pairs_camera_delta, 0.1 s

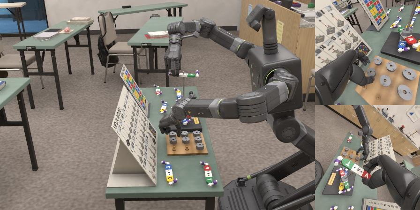R 94 -157 1655, 6 92 40, -25 40 -88, 21, tips 15 28 124, 23 64 125, 6 63 126, -10 43 56, -22 41 51. L 71 127 1548, 22 76 61, 80 22 -56, 45, tips 15 -17 124, 24 -76 125, 7 -77 125, -10 -40 66, -21 -39 60. Base. Camera 821, -3 -91 -41

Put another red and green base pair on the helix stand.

R: position x=+1 y=+35 z=+15 grip=-15 thumb thumb_x=+2 thumb_y=+23 thumb_z=-7 index index_x=-1 index_y=-11 index_z=-4 middle middle_x=+0 middle_y=-12 middle_z=-5 ring ring_x=+0 ring_y=+0 ring_z=+0 little little_x=+1 little_y=-1 little_z=+1 | L: position x=+0 y=+0 z=+0 rotation rx=+0.0 ry=+0.0 rz=+0.0 grip=+1 thumb thumb_x=+0 thumb_y=+0 thumb_z=+0 ring ring_x=+0 ring_y=+0 ring_z=+0 little little_x=+0 little_y=+0 little_z=+0 | base forward=+0 left=+0 turn_left=+0.0
